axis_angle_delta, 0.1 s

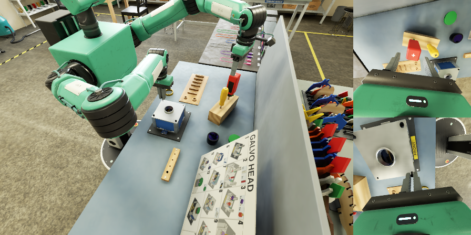R 381 -35 126, 0 -1 -100, -100 0 0, 8. L 701 111 251, -1 1 -100, -33 -94 0, 65. Base. Camera 669 -586 666, -24 61 -75, 94 33 -3

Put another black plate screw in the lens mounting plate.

right position: 0.0 0.0 -0.4; gripper: 0.0
left position: 0.0 0.0 0.0; rotation: 1.00 0.04 -0.03 0.1
base: 0.0 0.0 0.0
